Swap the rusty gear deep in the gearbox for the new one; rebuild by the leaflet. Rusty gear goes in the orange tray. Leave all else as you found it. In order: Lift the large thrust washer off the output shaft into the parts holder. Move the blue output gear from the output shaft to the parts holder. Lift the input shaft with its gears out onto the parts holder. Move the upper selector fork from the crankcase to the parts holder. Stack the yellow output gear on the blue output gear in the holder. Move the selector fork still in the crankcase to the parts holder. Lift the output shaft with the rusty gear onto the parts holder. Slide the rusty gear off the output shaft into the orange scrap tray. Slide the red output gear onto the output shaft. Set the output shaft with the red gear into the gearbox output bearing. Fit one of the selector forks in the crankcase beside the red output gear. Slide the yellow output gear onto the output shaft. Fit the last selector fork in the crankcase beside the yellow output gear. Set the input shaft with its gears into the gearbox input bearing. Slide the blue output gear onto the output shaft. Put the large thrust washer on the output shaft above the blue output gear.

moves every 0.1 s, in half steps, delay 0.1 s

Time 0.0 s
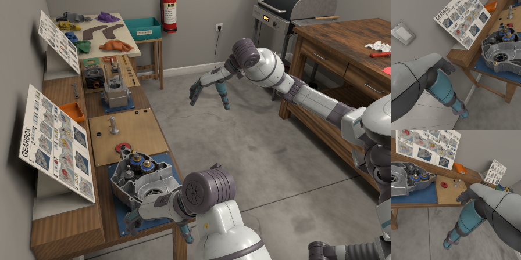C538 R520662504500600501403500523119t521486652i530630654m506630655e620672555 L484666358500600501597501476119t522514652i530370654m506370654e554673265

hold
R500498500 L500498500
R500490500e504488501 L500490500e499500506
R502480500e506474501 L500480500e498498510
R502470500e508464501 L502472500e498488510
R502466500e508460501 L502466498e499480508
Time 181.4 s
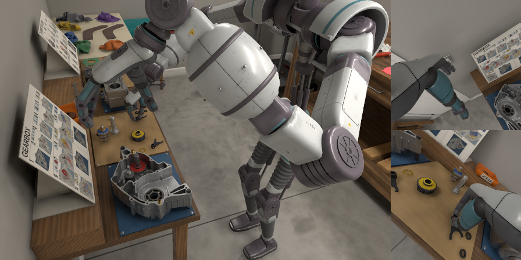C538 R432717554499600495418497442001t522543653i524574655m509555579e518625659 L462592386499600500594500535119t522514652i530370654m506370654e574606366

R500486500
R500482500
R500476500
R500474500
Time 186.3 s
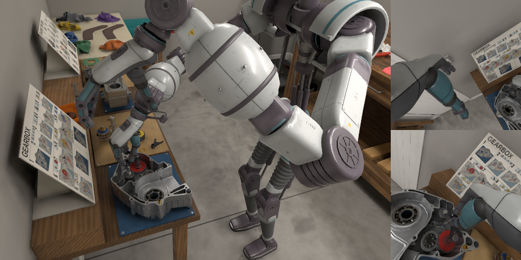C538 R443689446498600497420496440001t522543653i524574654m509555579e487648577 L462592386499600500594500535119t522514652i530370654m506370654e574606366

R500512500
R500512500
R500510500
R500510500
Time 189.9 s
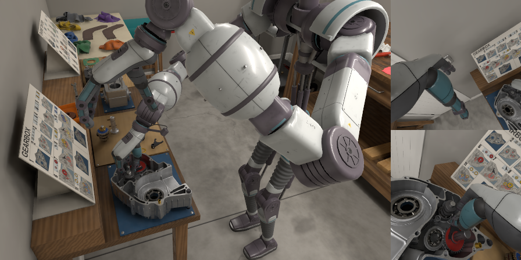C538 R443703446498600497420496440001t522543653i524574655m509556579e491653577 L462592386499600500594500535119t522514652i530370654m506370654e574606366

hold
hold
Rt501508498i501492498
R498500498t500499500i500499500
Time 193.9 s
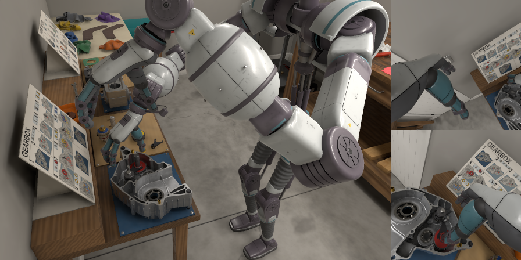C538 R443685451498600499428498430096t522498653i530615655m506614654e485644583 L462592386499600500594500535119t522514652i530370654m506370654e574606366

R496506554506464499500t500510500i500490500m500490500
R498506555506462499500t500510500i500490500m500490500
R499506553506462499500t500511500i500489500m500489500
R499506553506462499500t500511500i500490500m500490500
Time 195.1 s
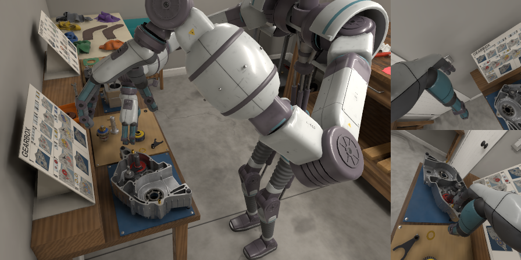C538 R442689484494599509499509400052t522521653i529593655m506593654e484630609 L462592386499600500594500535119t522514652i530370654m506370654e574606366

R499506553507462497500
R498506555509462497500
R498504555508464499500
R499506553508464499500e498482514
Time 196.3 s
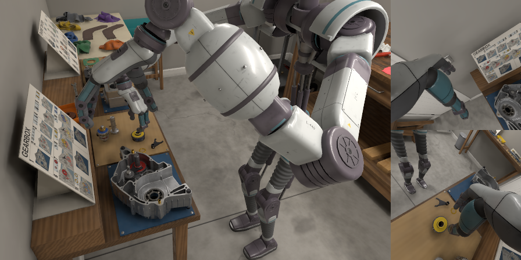C538 R441695514484598515569522431052t522521653i529594655m506594655e484625616 L462592386499600500594500535119t522514652i530370654m506370654e574606366

R499560528502496500500
R499560518e508514503
R501546506
R498522500
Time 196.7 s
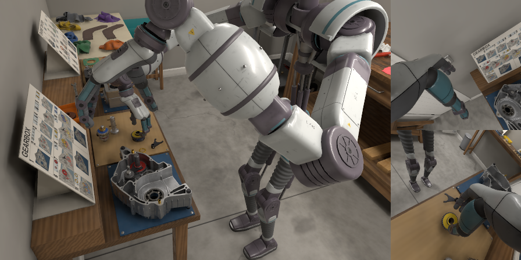C538 R441706518484597516570522433052t522522653i529594655m506594655e486628617 L462592386499600500594500535119t522514652i530370654m506370654e573606366

hold
R500500500
hold
Rt500502500i500498500m500498500
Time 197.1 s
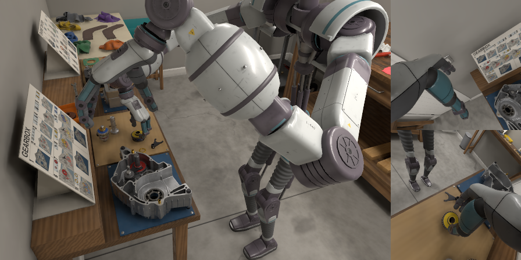C538 R441707518484597516570523433052t522522653i529594655m506594655e486628616 L462592386499600500594500535119t522514652i530370654m506370654e574606366

R500502500t500506499i500496499
R500504500t500501500i500499500
R500508500
R498510502
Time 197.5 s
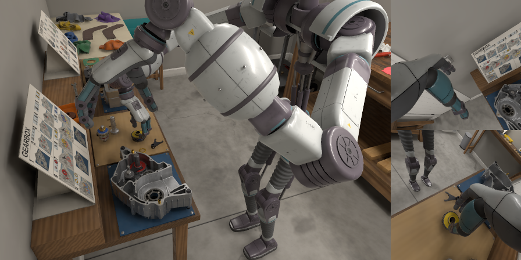C538 R441708518484597516570523433048t522524653i529592654m506592654e486629616 L462592386499600500594500535119t522514652i530370654m506370654e574606366

R498512502
R500512500
R502512500
R500512500
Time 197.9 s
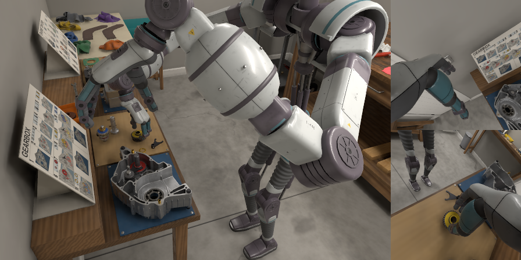C538 R441711518484597516570523433049t522523653i529593655m506592654e486630616 L462592386499600500594500535119t522514652i530370654m506370654e574606366

R500512500
R500512500
R500512500
R500510500
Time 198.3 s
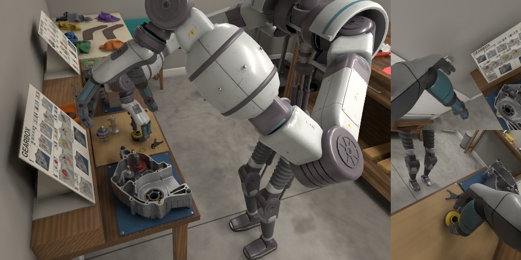C538 R441713518484597516570523433049t522523653i529593655m506592654e486631615 L462592386499600500594500535119t522514652i530370654m506370654e574606366

R500510500
R500510500
R500510500
R500500500
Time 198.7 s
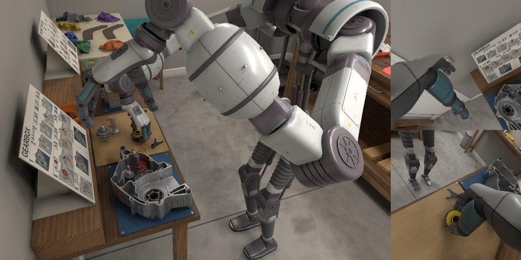C538 R441715518483597516570523433049t522522653i529593655m506592654e487632615 L462592386499600500594500535119t522514652i530370654m506370654e574606366

Rt499501500
hold
hold
hold
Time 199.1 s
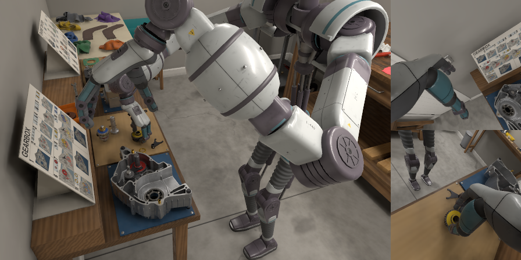C538 R441715518483597516570523433049t521523653i529593655m506592654e487631615 L462592386499600500594500535119t522514652i530370654m506370654e574606366

Rt500501500
Ri500499500m500499500
Rt500504500i500496500m500496500
Rt500508500i500493500m500495500
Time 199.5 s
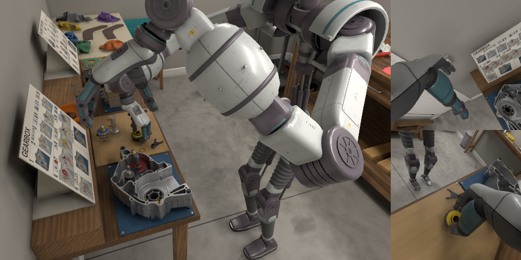C538 R441714518483597516570523433047t521524653i529591655m506591654e487631615 L462592386499600500594500535119t522514652i530370654m506370654e574606366

Rt500505500i500495500m500495500
Rt500505500i501500500m500495500
Rt501508498i500495499m500498499
Rt502519496i500488497m500495498
Rt502529492i499481495m500492497
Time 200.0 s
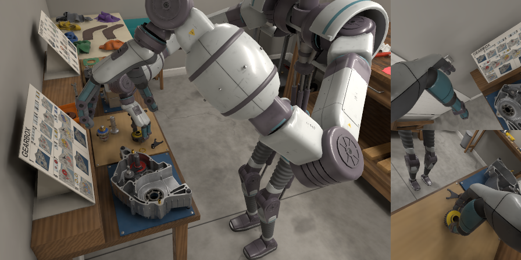C538 R441714518483597516570523433040t521526653i530587654m506587654e487631615 L462592386499600500594500535119t522514652i530370654m506370654e574606366

Rt503530492i500481495m500491497
Rt503531491m501490497
hold
Ri499481495
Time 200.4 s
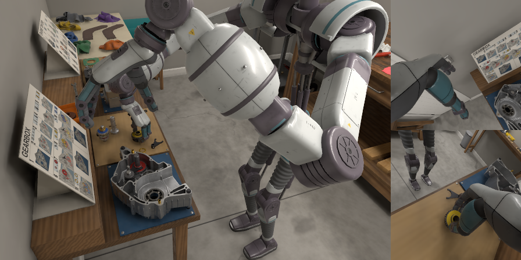C538 R441714518483597516570523433039t521527653i531587654m506587654e487631615 L462592386499600500594500535119t522514652i530370654m506370654e574606366

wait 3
R500500500
R500498500
R500496500
R500492500
R500488500
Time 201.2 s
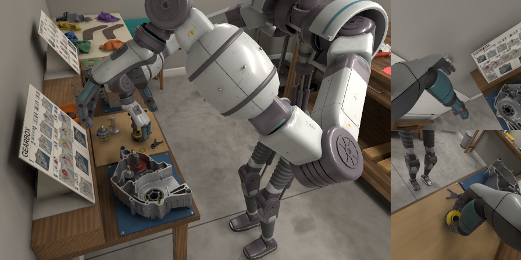C538 R441714518484597516570523433039t521527653i530587654m506587654e487631615 L462592386499600500594500535119t522514652i530370654m506370654e573606366

R500478500
R500470500
R498456500
R500448500
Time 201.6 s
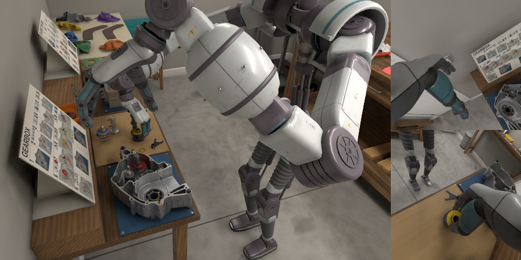C538 R441709518483597516570523433039t521527653i530587654m506587654e486630616 L462591386499600500594501535119t522514652i530370654m506370654e573606366

R501432496
R502424490
R505426470e482472489
R510442445e477480467
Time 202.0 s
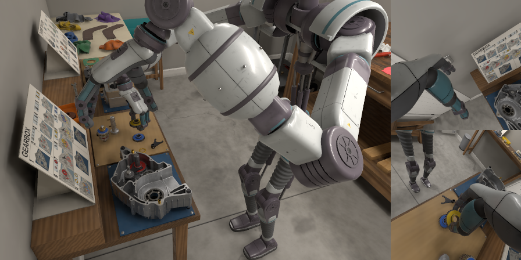C538 R441693516483597515570523432039t521527653i530587654m506587654e484624617 L462591386499600500594501535119t522514652i530370654m506370654e573606366

R515460419t504531491e474494442
R517476404e474504428
R519486396e476506420
R519486396e478506417
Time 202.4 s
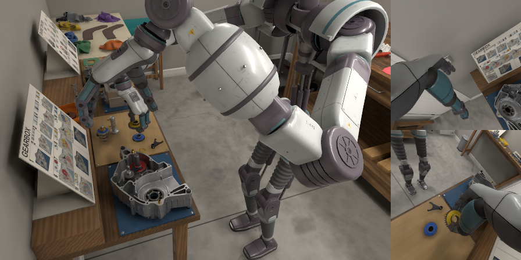C538 R445688497484597516570523433039t521527653i530587654m506587654e479624603 L462592386500600500594500535119t522514652i530370654m506370654e573606366

R517482397e483502416
R518484400e485502414
R518488400e487502412
R518488400e489500413
